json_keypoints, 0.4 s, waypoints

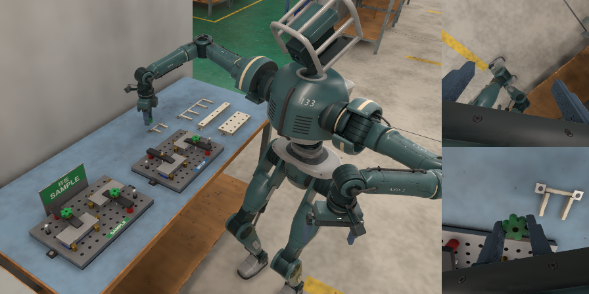R 326 -564 101, -1 0 -100, -78 -63 1, 32. L 373 349 195, 0 0 -100, 72 -70 0, 110. Base. Camera 1029 568 941, -58 -56 -60, -72 69 5
{"right": {"points": [326.8, -563.8, 220.6, 345.9, -547.8, 100.4, 305.6, -580.3, 100.8]}, "left": {"points": [373.8, 349.4, 314.7, 419.9, 303.9, 194.6, 326.8, 394.6, 194.9]}, "base": [0.0, 0.0, 0.000]}

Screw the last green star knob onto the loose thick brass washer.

{"right": {"points": [360.3, -475.0, 233.0, 363.0, -466.1, 112.9, 355.4, -484.6, 113.0]}, "left": {"points": [373.8, 349.5, 314.5, 419.6, 303.8, 194.3, 326.7, 394.7, 194.6]}, "base": [-0.1, 0.0, 0.000]}
